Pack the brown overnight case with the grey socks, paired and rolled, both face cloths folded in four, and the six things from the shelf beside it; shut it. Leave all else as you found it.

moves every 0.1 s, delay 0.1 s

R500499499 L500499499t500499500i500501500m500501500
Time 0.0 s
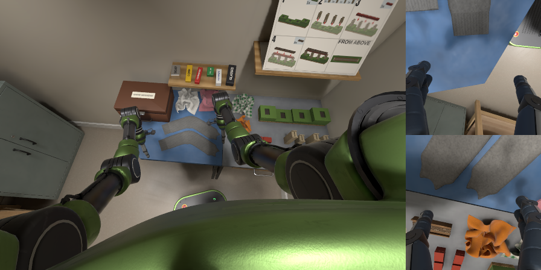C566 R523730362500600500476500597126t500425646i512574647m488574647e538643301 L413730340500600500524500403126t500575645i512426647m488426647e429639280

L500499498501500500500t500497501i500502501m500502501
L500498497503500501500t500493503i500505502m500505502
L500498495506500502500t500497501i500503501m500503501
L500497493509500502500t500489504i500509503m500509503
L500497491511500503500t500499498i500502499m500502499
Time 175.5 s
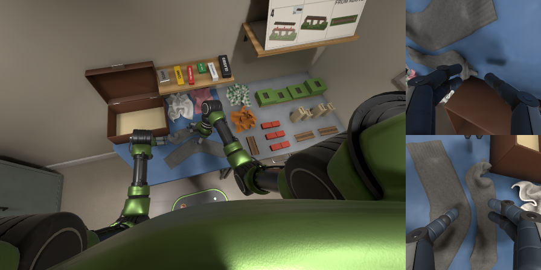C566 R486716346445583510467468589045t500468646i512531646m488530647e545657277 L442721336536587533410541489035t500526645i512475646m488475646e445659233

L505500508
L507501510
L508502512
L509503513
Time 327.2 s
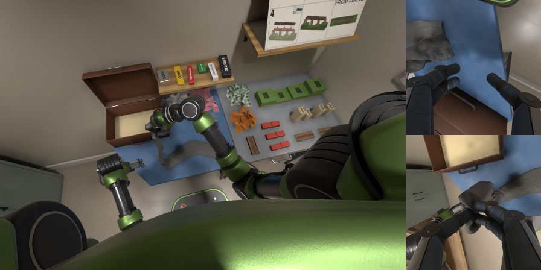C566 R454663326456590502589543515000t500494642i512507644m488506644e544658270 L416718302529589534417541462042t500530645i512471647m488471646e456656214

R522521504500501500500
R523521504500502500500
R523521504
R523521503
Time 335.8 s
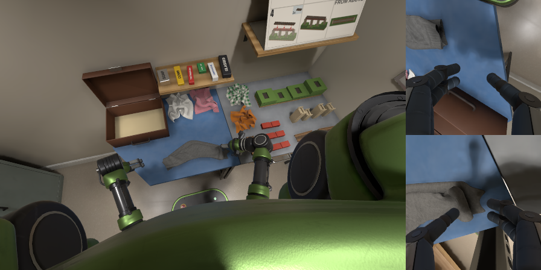C566 R539719325474596510594527478044t500469645i512529646m488530647e546650236 L416712302529589534417541462042t500530645i512471647m488471646e457650214

R513489498502499508500
R508493498
hold
R501499499
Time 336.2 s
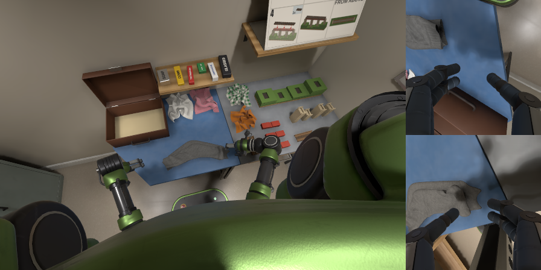C566 R543715324466593512591536480045t500468645i512530646m488530647e543650238 L416712302529589534417541462042t500530645i512471647m488471646e457650214

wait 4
R500500500
hold
hold
hold
R495501500499500499500i500501500m500501500
R490502500499499497500t500498500i500502500m500502500
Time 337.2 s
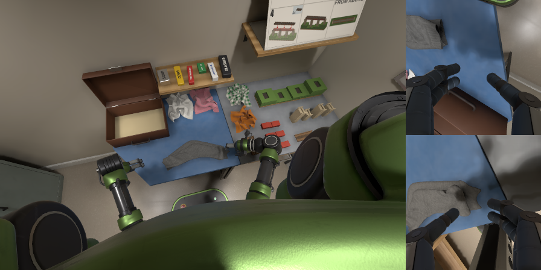C566 R543715325466593511591536480045t500468645i512530646m488530647e543650238 L416712302529589534417541462042t500530645i512471647m488471646e457650214

R484504501498498495500
R481505501498497493500t500498500i500502500m500502500
R479508501497496492500i500502500
R478510501497495491500t500498500i500502500m500502500
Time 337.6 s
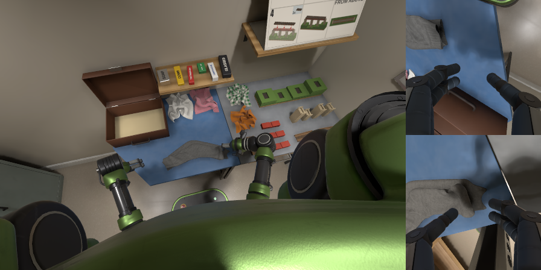C566 R537717325472596508594529481048t500467645i512532646m488532647e545650237 L416712302529589534417541462042t500530645i512471647m488471646e457650214

R479512502497495491500
R481514502497496490500
R485515501498496490500
R488517500498497491500
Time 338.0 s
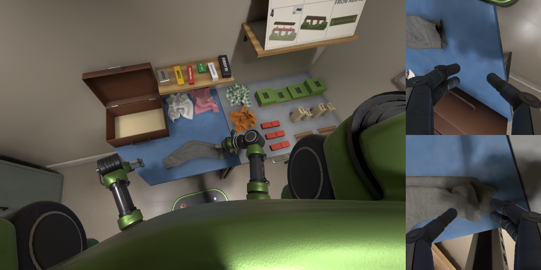C566 R531721326483598503597517485051t500465645i512533646m488533647e550650237 L416712302529589534417541462042t500530645i512471647m488471646e457650214

R491515500499497492500
R493513500499498494500
R496508500
hold
